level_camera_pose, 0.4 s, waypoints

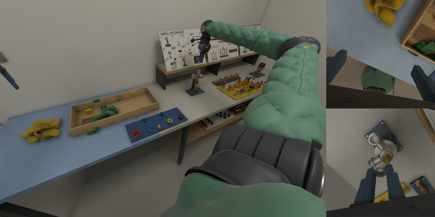R 289 337 940, -1 100 -1, -3 1 100, 19. L -654 263 397, 0 100 0, 74 0 67, 110. Head -42 41. Camera 1410, 0 66 75, 100 0 0
R572584485499600499497501600019 L337566349500600500574500567110 E500500

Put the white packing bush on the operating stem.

R574585488500600500494500600000
